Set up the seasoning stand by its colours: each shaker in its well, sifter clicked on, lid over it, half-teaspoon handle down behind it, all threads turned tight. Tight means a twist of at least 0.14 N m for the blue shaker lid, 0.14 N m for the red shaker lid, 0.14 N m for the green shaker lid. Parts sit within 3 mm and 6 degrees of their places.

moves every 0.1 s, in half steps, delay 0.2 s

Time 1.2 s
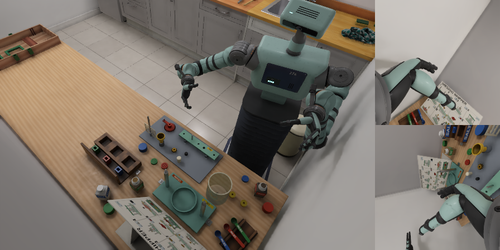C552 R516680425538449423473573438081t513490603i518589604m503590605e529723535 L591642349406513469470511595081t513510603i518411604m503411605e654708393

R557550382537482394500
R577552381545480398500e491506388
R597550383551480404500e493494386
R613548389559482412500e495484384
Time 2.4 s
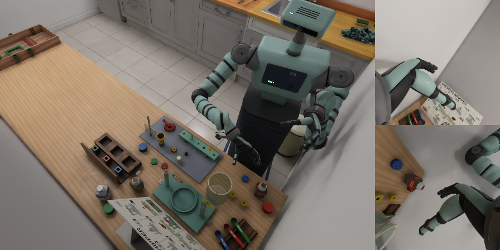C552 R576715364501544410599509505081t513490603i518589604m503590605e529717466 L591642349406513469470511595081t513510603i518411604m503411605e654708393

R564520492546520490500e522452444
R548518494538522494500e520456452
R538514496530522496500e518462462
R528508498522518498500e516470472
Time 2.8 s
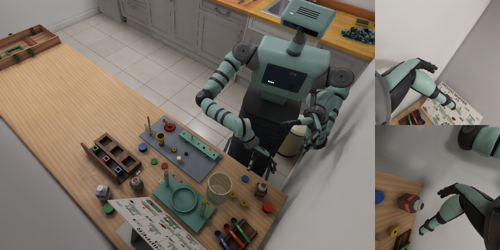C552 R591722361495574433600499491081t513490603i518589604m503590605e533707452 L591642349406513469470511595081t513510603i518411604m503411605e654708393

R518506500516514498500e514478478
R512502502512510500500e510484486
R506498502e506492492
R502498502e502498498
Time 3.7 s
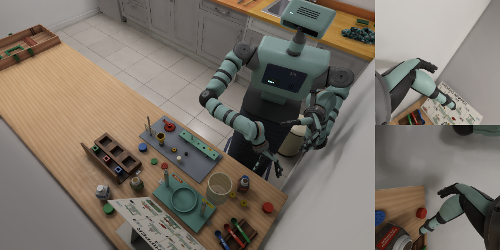C552 R597725361488585448597500477081t513490603i518589604m503590605e537698444 L591642349406513469470511595081t513510603i518411604m503411605e654708393

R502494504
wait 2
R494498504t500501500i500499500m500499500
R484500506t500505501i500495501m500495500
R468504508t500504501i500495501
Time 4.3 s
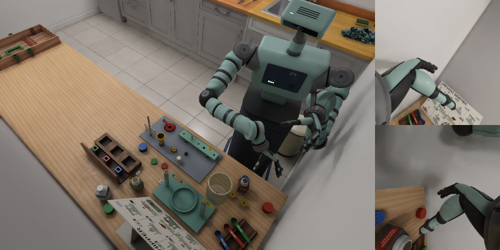C552 R597725361488585448597500477081t513490603i518589604m503590605e537698444 L591642349406513469470511595081t513510603i518411604m503411605e654708393

R454508510t500506501i500494501m500495500
R444510514500502498500t500503501i500498501m500499500
R440510514t500513502i500493501m500497500
R450510510500500500500t500501500i500499500
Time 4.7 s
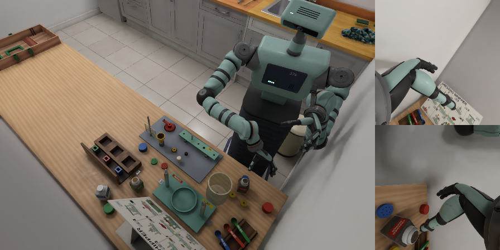C552 R590726362488585448597500477078t513494604i518584605m503585605e533699448 L591642349406513469470511595081t513510603i518411604m503411605e654708393

R466508508t500509501i500495501m500496500
R482504504t501520500i500488501m500492500
R494500502t500502500i500499500m500498500
Rt500492498i500505498m500502500
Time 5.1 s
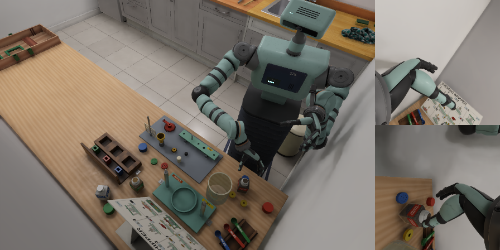C552 R579729364488585448597499477068t513500605i518580606m503582605e528701454 L591642349406513469470511595081t513510603i518411604m503411605e654708393

R502498502i500509498m500504500
hold
hold
R498512492t500503500i500497500m500497500
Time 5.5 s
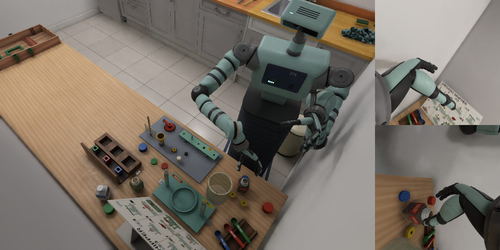C552 R578730364488585448597500477067t513501605i518580606m503581605e528701454 L591642349406513469470511595081t513510603i518411604m503411605e654708393

R496528482500498500500t500506501m500498500
R494538476t501520500i500488501m500494500
R494542474t500502500i500499500m500499500
R496538478t500497500i500501500m500498500
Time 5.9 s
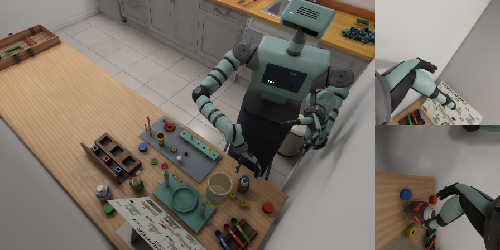C552 R577733362488585449597499477067t513500604i518579605m503580605e529702453 L591642349406513469470511595081t513510603i518411604m503411605e654708393

R498528482i500504500
R498516490 L502496504
R500506496
hold
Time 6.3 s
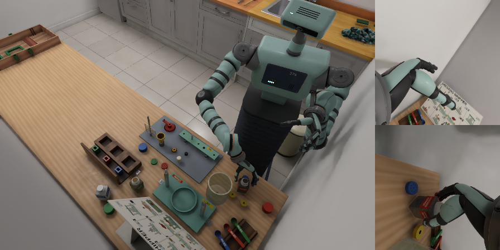C552 R576742356489585449597499478062t513503605i518577606m504577605e534705451 L591642349406513469470511595081t513510603i518411604m503411605e654708393

hold
hold
Rt500504500i500497500m500494500
Rt500509500i500491500m500489500
Rt500510500m500488500
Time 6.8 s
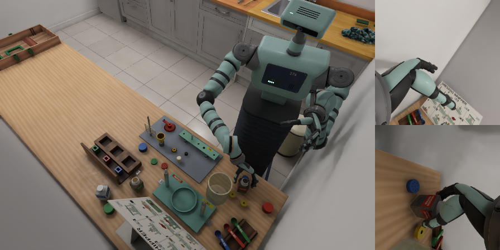C552 R576743356488585448597500478064t513501605i518577606m504577605e535706450 L591642349406513469470511595081t513510603i518411604m503411605e654708393

Rt500510500i500491500m500490500
Rt500509500i500492500m500495500
Rt500497500i500496500m500500499
Rt500501499i500498499m500498499
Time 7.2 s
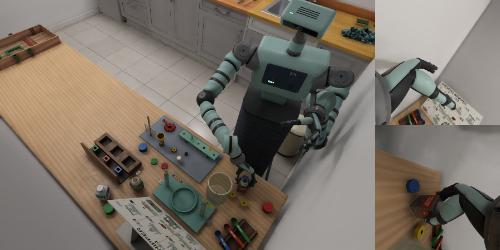C552 R576743356488585448597500478044t513510605i518568606m504566606e535706450 L591642349406513469470511595081t513510603i518411604m503411605e654708393

Rt500509499i500494499m500495499
Rt501520497i500490498m500493499
Rt501521497i500488498m500493499
R502492502t501522496i499487497m500491498
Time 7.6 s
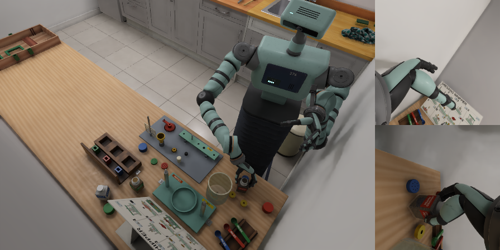C552 R576743356488585448597500477043t513510605i518565605m503565605e535706450 L591642349406513469470511595081t513510603i518411604m503411605e654708393

R502486502i499486497m500490498
R502472502
R502458502
R502442504
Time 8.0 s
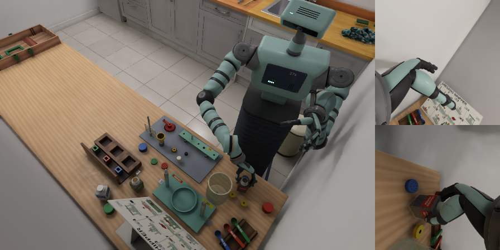C552 R576741356488585448597500478041t513511605i517564605m503564605e534705450 L591642349406513469470511595081t513510603i518411604m503411605e654708393

R502426502
R500420502
R502416502
R502416502
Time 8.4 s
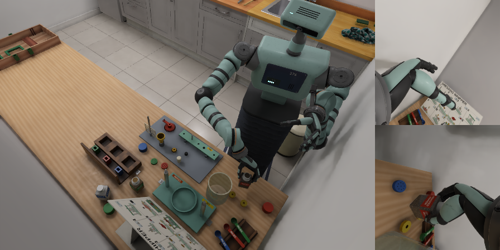C552 R576728356488585448597500477041t513511605i517564605m503564605e532699449 L591642349406513469470511595081t513510603i518411604m503411605e654708393

R502418502
R502420502
R500424502
R500436502
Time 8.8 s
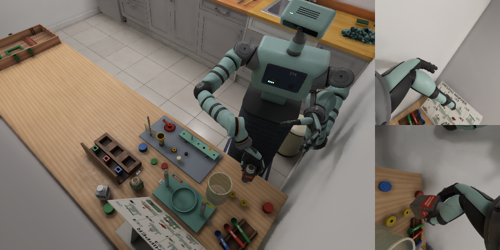C552 R576710356488585448597500478041t513511605i517564605m503564605e530689447 L591642349406513469470511595081t513510603i518411604m503411605e654708393

R502454502
R502470502
R502482502
R502490502
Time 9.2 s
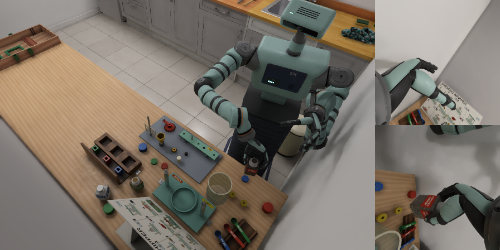C552 R576699356488585448597500478041t513511605i517564605m503564605e530682445 L591642349406513469470511595081t513510603i518411604m503411605e654708393

hold
hold
hold
B500498503
B499491511
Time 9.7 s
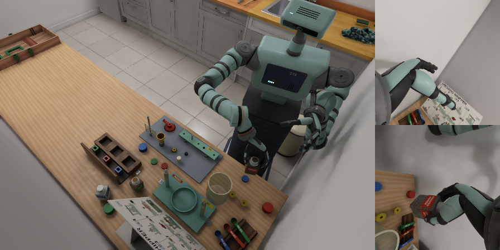C552 R576697356488585448597500478041t513511605i517564605m503564605e530680445 L591642349406513469470511595081t513510603i518411604m503411605e654708393

B498481522
R494496506 B497472533
B496463544
B496455553
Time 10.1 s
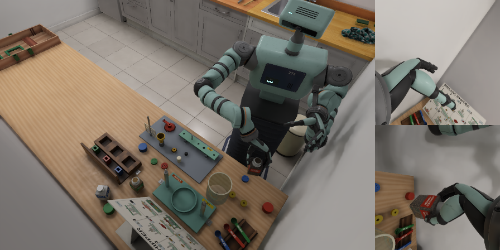C552 R579697355491585448598500482041t513511605i517564605m503564605e528680443 L595642349407513465466511593081t513510603i518411604m503411605e654708396

B496448561
B496443568
B496440573
Rt500522496i500487498 B497437576
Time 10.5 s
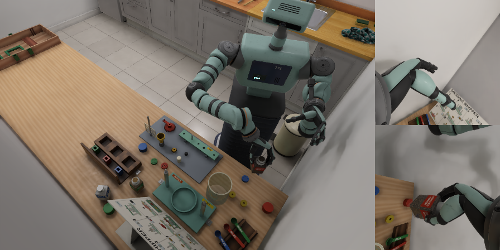C552 R583697357500585447600500499041t513511605i517564605m503564605e520680435 L599642354415513449451511586081t513510603i518411604m503411605e651708408

B497436576
B496436576
B496439573
B496443568
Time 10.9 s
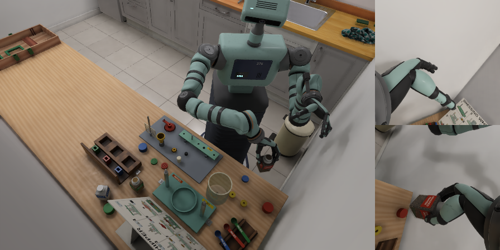C552 R590697359512585448597500522041t513511605i518564605m503564605e511680421 L606642360429513431432511572081t513510603i518411604m503411605e645708425

B496447562
B496454555
B497462546
B498470536
